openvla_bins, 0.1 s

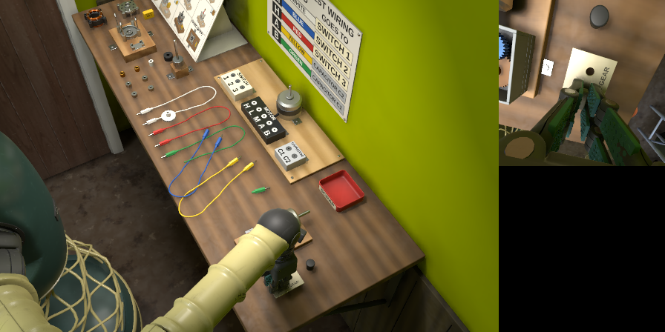R 63 267 1293, 2 60 80, 48 69 -54, 9. Camera 1246, -2 -60 -80

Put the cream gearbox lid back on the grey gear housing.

122 111 124 128 128 128 0
